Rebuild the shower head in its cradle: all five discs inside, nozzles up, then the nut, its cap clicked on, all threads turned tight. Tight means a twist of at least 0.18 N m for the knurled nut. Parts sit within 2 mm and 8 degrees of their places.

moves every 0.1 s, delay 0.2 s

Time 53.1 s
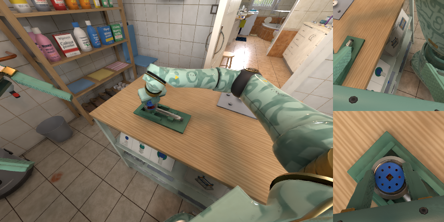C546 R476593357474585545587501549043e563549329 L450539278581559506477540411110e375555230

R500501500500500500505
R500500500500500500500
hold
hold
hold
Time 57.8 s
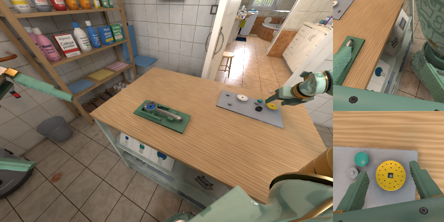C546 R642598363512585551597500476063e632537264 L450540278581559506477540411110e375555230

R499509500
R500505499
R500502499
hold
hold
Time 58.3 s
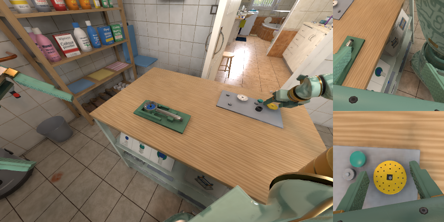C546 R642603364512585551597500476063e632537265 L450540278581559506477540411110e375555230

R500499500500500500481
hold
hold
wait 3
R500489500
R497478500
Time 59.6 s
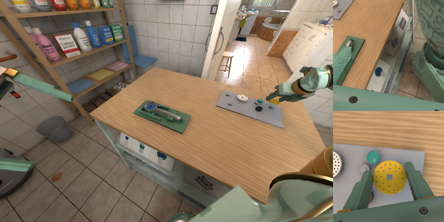C546 R636591364510585551598500481050e632535263 L450539278581559506477540411110e375555230

R442495500500484501500
R441498501500484501500
R441499500500484500500
R441500499499484500500
R442500499499484501500e495505521
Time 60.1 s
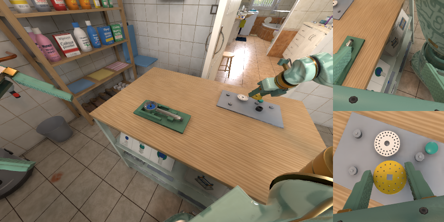C546 R607586364496585552600500509050e632534265 L450539278581559506477540411110e375555230

R442500499500484501500e495508521
R442500498500484501500
R442500498500485501500
R442500498500485500500
R442500498500484500500
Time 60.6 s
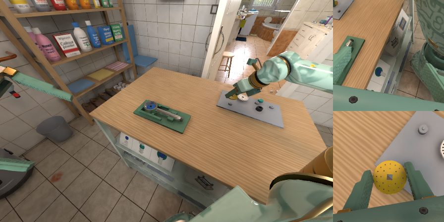C546 R576586363481586548593500537050e629537277 L450539278581559506477540411110e375555230

R442500497500484501500
R443500497500484501500
R442499496500484501500
R443499496500485500500
R443500496500485500500
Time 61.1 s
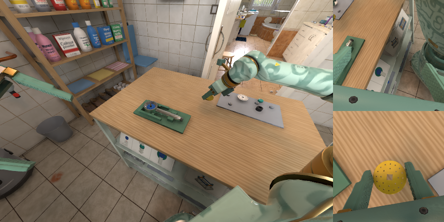C546 R545586361468586541579500562050e621540294 L450539278581559506477540411110e375555230

R442500496500484501500e468504533
R443499496500484501500
R443499495500485501500
R443500495500485501500
R443501495500484501500
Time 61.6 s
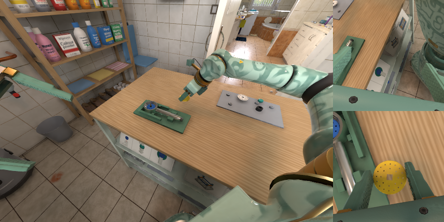C546 R515586359458586530558500581050e605544312 L450539278581559506477540411110e375555230

R444502495500484500500
R447504494501485500500
R452506494501485501500
R464509496500488501500
R478511497500491501500
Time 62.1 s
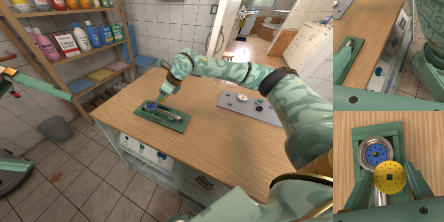C546 R486587356452586517533500594050e582546325 L450539278581559506477540411110e375555230

R490507499
hold
R501499499500500500500
R501500499
hold
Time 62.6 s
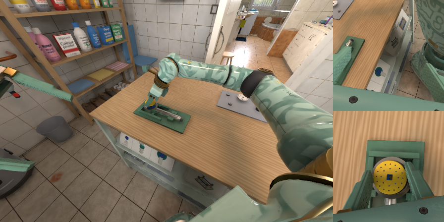C546 R474591355449585511520500598050e572549327 L450539278581559506477540411110e375555230

R501502500500499500500
R501503500500498500500
R501506500
R501508500
R501507499
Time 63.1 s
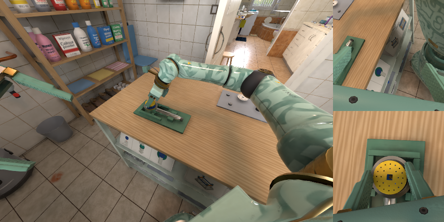C546 R475592355449586510518500598050e572549327 L450539278581559506477540411110e375555230

R501503500500500500510
R500501500500500500505
hold
hold
hold
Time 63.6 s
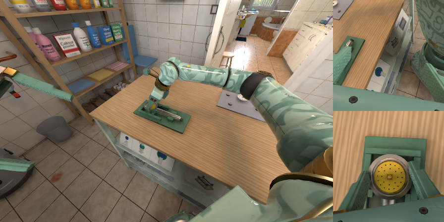C546 R475595355449586509518500598058e573551327 L450539278581559506477540411110e375555230

hold
R503489500
R509481501500501500500
R526480504500505500500
R543487508500510500515
R554492511500514500500
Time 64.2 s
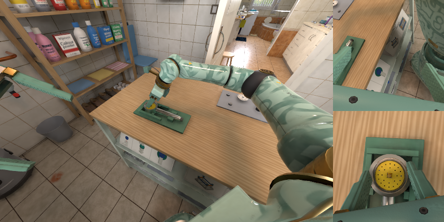C546 R476591356449585510519500598055e574549327 L450539278581559506477540411110e375555230

R557495511500516500500
R557497511500517500500
R557499511500517499500
R558500512500517499500
R558500511500517500500
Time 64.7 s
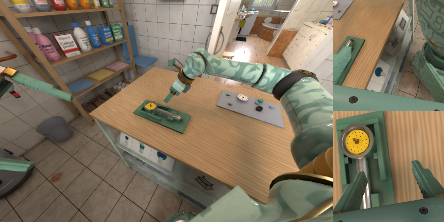C546 R503587361452585522542500591070e595546318 L450539278581559506477540411110e375555230

R558500511500517500500
R558499511500517499500
R558499511500517499500
R559499511500518499500
R559499511500518500500
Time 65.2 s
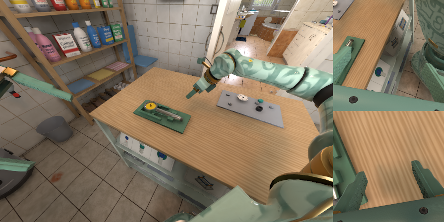C546 R533587368461585535568500573070e613543304 L450539278581559506477540411110e375555230

R558499510500517500500
R558499510500517499500
R559500510500518499500
R559500510500518499500
R559501510500517500500e508498485
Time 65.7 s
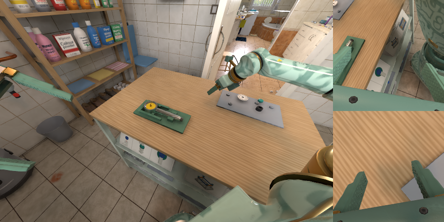C546 R564587374474585545587501548070e623539291 L450539278581559506477540411110e375555230

R558503510500517500500e507499487
R557506510501517499500e505500491
R554511509501517499500
R548517506500517499500
R532520505500514499500
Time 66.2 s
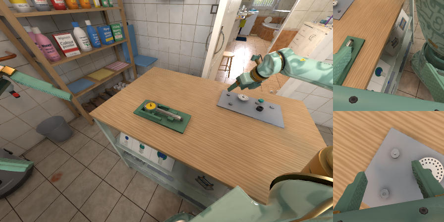C547 R595588380490585551598501519070e627538283 L450539278581559506477540411110e375555230

R517519503501510499500
R507512500500506499500
R502504499
R499500500500500500500
R499500500
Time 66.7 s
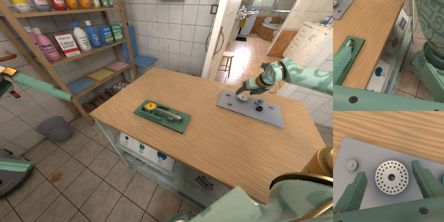C546 R610597382501586552600500497070e626538283 L450539278581559506477540411110e375555230

hold
hold
R500502499
R501505498
R501510498
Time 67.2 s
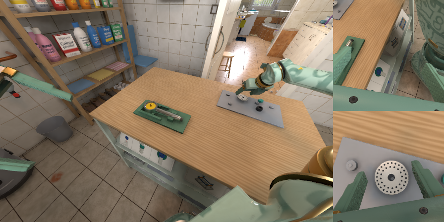C546 R610598382501586552600500497070e626538283 L450539278581559506477540411110e375555230

R500512499
R500509500
R500505500
hold
hold
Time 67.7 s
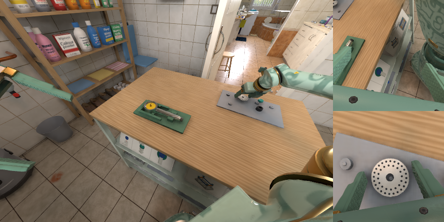C546 R610603382501586552600500497070e626539284 L450539278581559506477540411110e375555230

hold
R500499499500500500481
hold
hold
hold
R501500500
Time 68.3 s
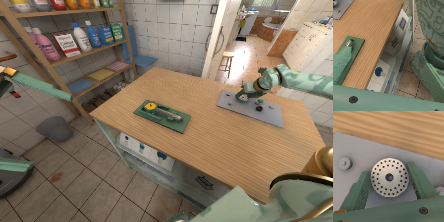C546 R610603382501586552600500497057e626539284 L450539278581559506477540411110e375555230

hold
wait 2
R499489499
R497479499
R487470497500497500500
R474467496500494500500
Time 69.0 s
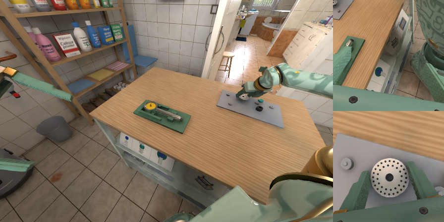C547 R610600382501586552600500497057e626538284 L450539278581559506477540411110e375555229

R461473494500492500500
R451482492500490500500
R446490491500489500500
R445494490500489501500
R445497490499489501500
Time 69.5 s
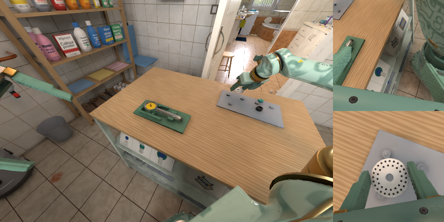C546 R592587379495585552600500510057e626537283 L450539278581559506477540411110e375555230

R445499490499489500500
R445499490500490500500
R446500490500490501500
R445500490500489501500
R445500490500489500500e483503525
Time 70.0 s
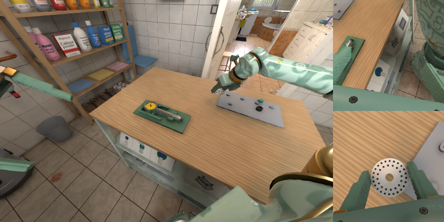C546 R563586373485586550596500529057e622540292 L450539278581559506477540411110e375555230

R445500490500489500500e479503526
R446498491500489500500
R445501489499489501500
R445500490500490501500
R445500490500490500500
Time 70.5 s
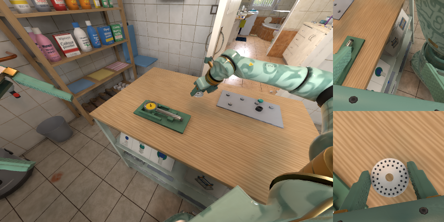C546 R534586368476586546588500547057e612543305 L450539278581559506477540411110e375555230

R446499489500490500500
R446499489500489501500e465502523
R446500489501489501500e464501521
R446501489500489501500
R447502489500490500500
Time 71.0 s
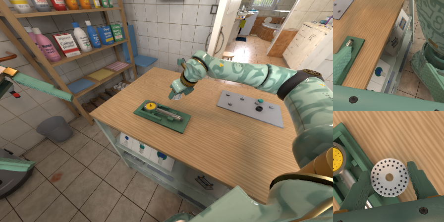C546 R505586362468586540578500563057e595545318 L450539278581559506477540411110e375555230

R450504490500490500500
R454506491500490501500
R466509493500491501500
R479511495500493501500
R491507497
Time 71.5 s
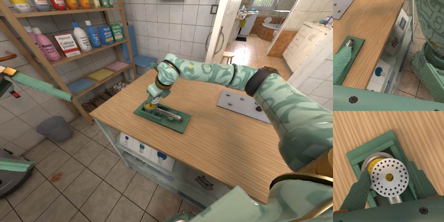C546 R479589357461586533565500576057e574547327 L450539278581559506477540411110e375555230

hold
hold
hold
R500501500
R500502500
R500505499
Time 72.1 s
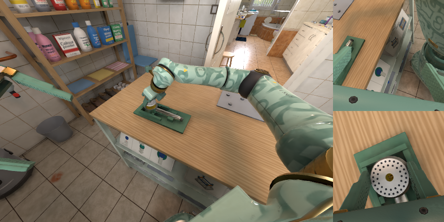C546 R475591356459585531561501579057e570549328 L450539278581559506477540411110e375555230

R501507499
R500506499
R500504500501500500510
R500502500501500500505
hold
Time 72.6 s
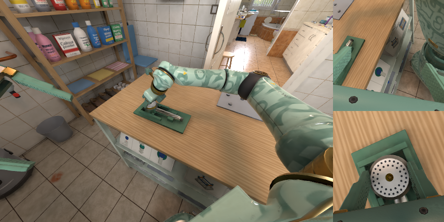C546 R475594356459586531561501579057e570551327 L450539278581559506477540411110e375555230

hold
hold
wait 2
R504490499
R510481500500499499500
R526481502500497498500
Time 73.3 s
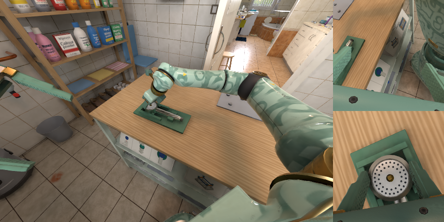C546 R475595356459585532561500579062e570551327 L450539278581559506477540411110e375555230

R542487503500494496478
R553492504500492494500
R557495503500490492500
R558498502500489492500
R558499502499489492500
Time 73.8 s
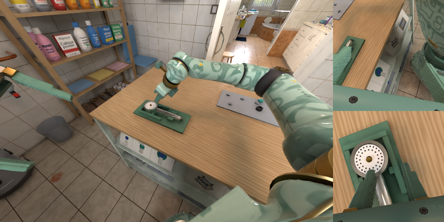C546 R491587358461587530555496583040e583546324 L450539278581559506477540411110e375555230

R559500502499489492500
R558500501499489492500
R559500501499489492500
R559500501499489492500
R559500500499489492500
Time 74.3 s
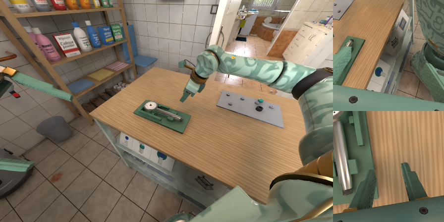C546 R521587359469592523537489592040e603542313 L450539278581559506477540411110e375555230

R558500499499489493500
R558500499498489493500
R559500499498489493500
R558500499498488493500
R559500498498488494500
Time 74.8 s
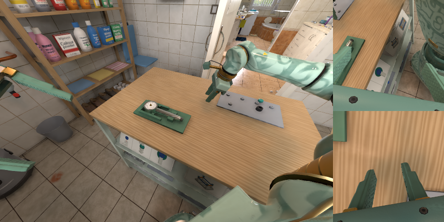C546 R552587360478596517516486598040e617540300 L450539278581559506477540411110e375555230

R559500497498489494500
R558500497497489494500
R558501497497489493500
R558501497498488494500
R558503497498488494500
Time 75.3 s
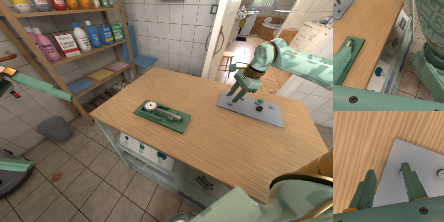C546 R582588359486598510494489599040e624539289 L450539278581559506477540411110e375555230

R557507496497489494500e504502494
R553513496496489494500e503502496
R546517496497489495500e502502498
R532519497498490495500
R518519498498493496500
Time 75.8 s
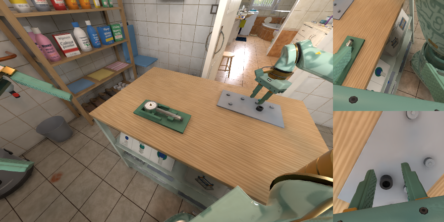C547 R612591358495600503473496596040e626539283 L450539278581559506477540411110e375555230

R507512500
R502504500500499499500
hold
hold
R502503500
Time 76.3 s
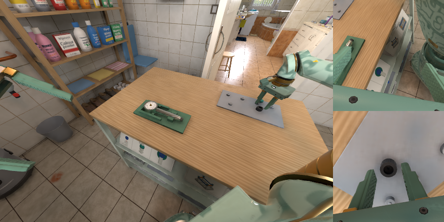C547 R621599357499600500462500593040e626539284 L450539278581559506477540411110e375555230

R503506500
R503511500
R501514500
R500511500
R500505500
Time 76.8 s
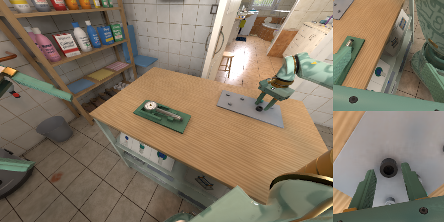C546 R622601357500600500462500593040e626540284 L450539278581559506477540411110e375555230

R500501499
hold
hold
R500500500500500500475
hold
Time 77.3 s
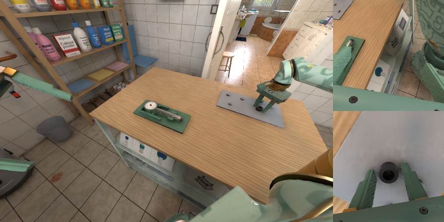C546 R622605357499600500462500593040e626540285 L450539278581559506477540411110e375555230

hold
hold
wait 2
R500489500
R498478500
R488468500500497500500
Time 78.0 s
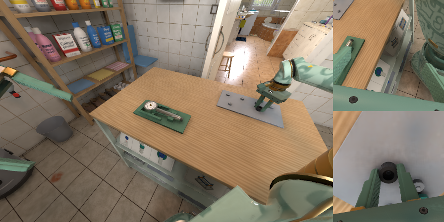C546 R622604357500600500462500593026e626540285 L450539278581559506477540411110e375555230

R477464500500493500500
R463470501499490500500
R453478502499489500500
R447487503500488500500
R446492502500488501500
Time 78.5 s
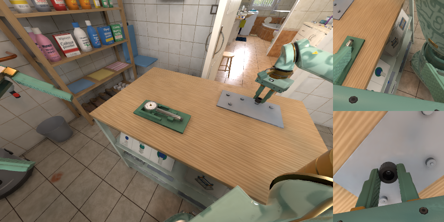C546 R611589358500600500453500588026e625539285 L450539278581559506477540411110e375555230

R445496501499488501500
R445498501499488501500
R445500501500488500500
R446500501500488500500e483499524
R445500500500488501500
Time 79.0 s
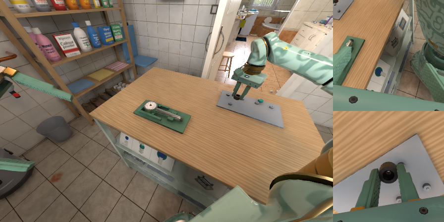C546 R582586358500600499435501576026e620539295 L450539278581559506477540411110e375555230

R445498501500488501500
R446500500500488501500
R446500499500488501500
R446500498500488501500
R445499499500488500500
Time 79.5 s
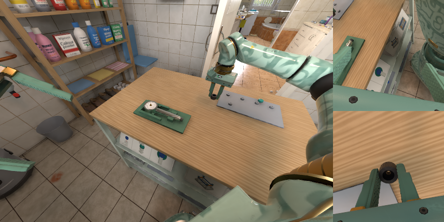C546 R553586359500600499420501560026e609539308 L450539278581559506477540411110e375555230

R445499499500488500500
R445500498500488501500
R446500498501488501500
R446500498501488501500
R445500497500488501500
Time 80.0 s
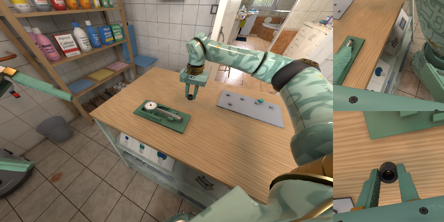C546 R524586358500600499409501541026e590540322 L450539278581559506477540411110e375555230

R446500497500488501500
R446500497500488501500
R446502496501488501500
R449504496501488500500
R454506496501489500500e457505499
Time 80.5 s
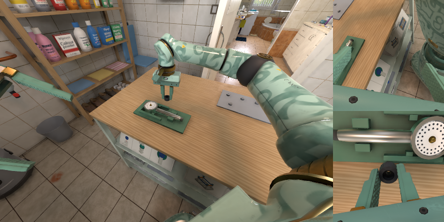C546 R495586356500600499402500519026e566539329 L450539278581559506477540411110e375555230

R466509498500491501500
R479511498500493501500
R492507500
R498502500
hold
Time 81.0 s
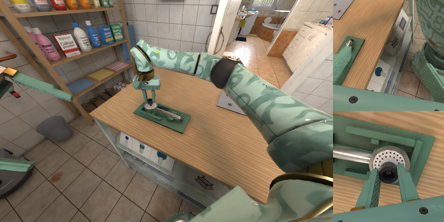C546 R477591355501600499400501503026e545541329 L450539278581559506477540411110e375555230

hold
R502502501
R502505502
R502507502
R501507501
R501505500
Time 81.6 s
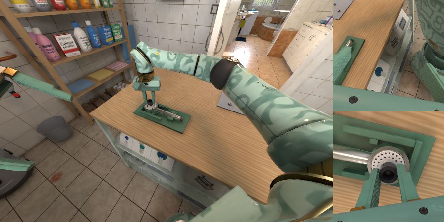C546 R477592355500600499400500503026e545542329 L450539278581559506477540411110e375555230

R501503499500504500500
R501502499500523500500
R501502499500544499500
R501502499500555499500
R501502499501557499500e498513500
